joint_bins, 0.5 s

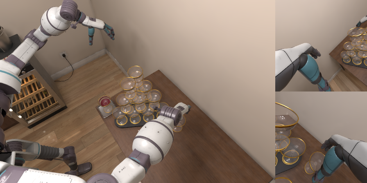R joints 109 30 -105 71 -99 39 -161, 920 -95 126, 0 0 -100, 88 48 0, 110, tips 21 -7 153, 30 123 155, 5 123 155. L joints 62 71 -13 118 70 -91 31, 620 445 406, 0 0 -100, -100 0 0, 119, tips 21 13 152, 30 -130 154, 6 -130 154. Torso joints 495. Camera 644 -530 1123, 8 58 -81, 95 -29 -11

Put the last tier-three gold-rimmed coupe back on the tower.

121 126 127 123 125 122 128 237 128 128 128 128 128 128 128 128 128 128 128 128 128 128 128 128 255 128 128 128 128 128 128 128 128 128 128
